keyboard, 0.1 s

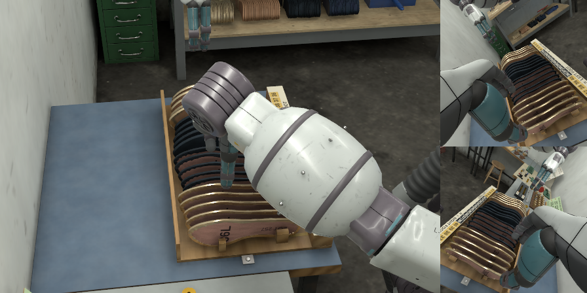R -47 764 1283, 0 100 0, 13 0 -99, 78, tips 21 9 154, 30 107 155, 5 107 155. L 10 765 843, 1 100 -1, 13 -1 -99, 78, tips 21 -9 153, 30 -107 155, 5 -107 155. Base. Camera 993, 0 66 75, 100 -1 0

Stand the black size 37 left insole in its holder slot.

esc
